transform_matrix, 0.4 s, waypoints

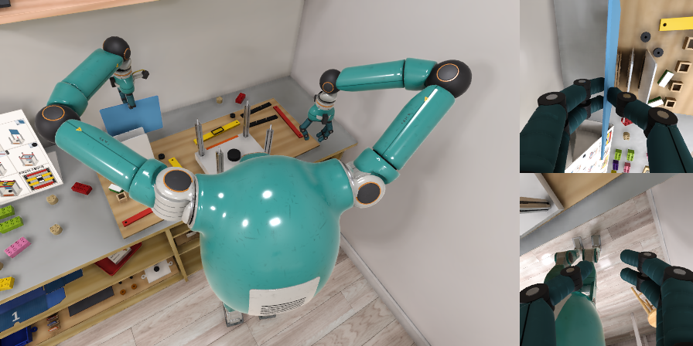R 300 -241 254, 0 1 -100, -6 -100 -1, 31, tips 0 -25 145, 12 23 147, -12 23 147. L 522 399 277, 16 11 -98, -92 -35 -19, 0, tips 0 8 145, 12 -7 146, -12 -7 146. Base. Camera -383 159 1001, 58 -18 -79, -20 -98 8
right matrix: 0.998 -0.061 -0.001 0.300 -0.061 -0.998 0.007 -0.241 -0.002 -0.007 -1.000 0.254; gripper: 0.031; thumb: 0.000 -0.025 0.145; index: 0.012 0.023 0.147; middle: -0.012 0.023 0.147
left matrix: 0.361 -0.919 0.157 0.522 -0.931 -0.347 0.112 0.399 -0.048 -0.187 -0.981 0.277; gripper: 0.000; thumb: 0.000 0.008 0.145; index: 0.012 -0.007 0.146; middle: -0.012 -0.007 0.146
base: 0.000 0.000 0.000

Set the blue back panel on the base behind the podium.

right matrix: 0.998 -0.061 -0.001 0.299 -0.061 -0.998 0.008 -0.242 -0.001 -0.008 -1.000 0.254; gripper: 0.030; thumb: 0.000 -0.024 0.145; index: 0.012 0.023 0.146; middle: -0.012 0.023 0.146
left matrix: 0.357 -0.855 0.377 0.497 -0.900 -0.207 0.383 0.279 -0.249 -0.476 -0.844 0.362; gripper: 0.001; thumb: 0.000 -0.010 0.134; index: 0.012 0.008 0.139; middle: -0.012 0.008 0.139
